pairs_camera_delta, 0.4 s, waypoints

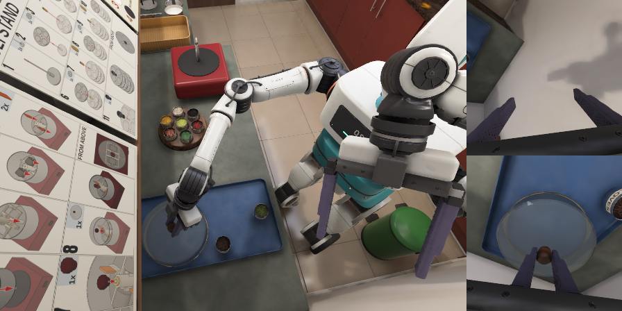R -197 235 787, -37 65 66, 55 73 -41, 31. L 211 143 381, -5 94 33, 83 22 -51, 128. Base. Camera 884, 2 -50 -86

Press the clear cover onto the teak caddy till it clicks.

R: position x=+0 y=-57 z=-40 rotation rx=-0.1 ry=+0.4 rz=+0.9 grip=-31 | L: position x=+1 y=+0 z=+0 | base forward=+0 left=+0 turn_left=+0.0
